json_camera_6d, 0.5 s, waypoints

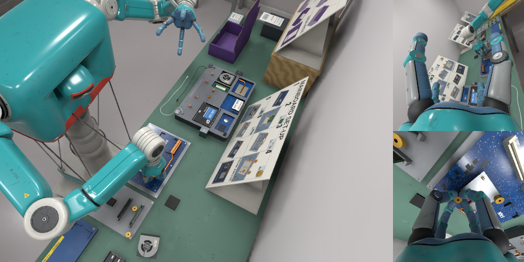R -146 147 883, -8 54 84, 43 -74 52, 11, tips 0 -12 122, 11 0 122, 0 12 123, -13 0 123. L -51 -312 856, -7 87 -49, -99 -12 -7, 126, tips 0 73 123, 73 0 123, 0 -73 123, -73 0 123. Base. Camera 866, 8 -54 -84
{"right": {"position": [-0.146, 0.147, 0.883], "rotation": [-0.900, -0.402, 0.171, 0.429, -0.741, 0.516], "gripper": 0.011, "thumb": [0.000, -0.012, 0.122], "index": [0.011, 0.000, 0.122], "middle": [0.000, 0.012, 0.123], "ring": [-0.013, 0.000, 0.123]}, "left": {"position": [-0.051, -0.312, 0.856], "rotation": [0.118, -0.477, -0.871, -0.990, -0.122, -0.067], "gripper": 0.126, "thumb": [0.000, 0.073, 0.123], "index": [0.073, 0.000, 0.123], "middle": [0.000, -0.073, 0.123], "ring": [-0.073, 0.000, 0.123]}, "base": [0.000, 0.000, 0.000]}

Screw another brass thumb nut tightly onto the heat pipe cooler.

{"right": {"position": [-0.146, 0.147, 0.883], "rotation": [-0.898, -0.406, 0.170, 0.432, -0.740, 0.515], "gripper": 0.024, "thumb": [0.000, -0.019, 0.123], "index": [0.019, 0.000, 0.123], "middle": [0.000, 0.019, 0.123], "ring": [-0.020, 0.000, 0.123]}, "left": {"position": [-0.051, -0.312, 0.856], "rotation": [0.117, -0.478, -0.871, -0.990, -0.121, -0.066], "gripper": 0.126, "thumb": [0.000, 0.073, 0.123], "index": [0.073, 0.000, 0.123], "middle": [0.000, -0.073, 0.123], "ring": [-0.073, 0.000, 0.123]}, "base": [0.000, 0.000, 0.000]}
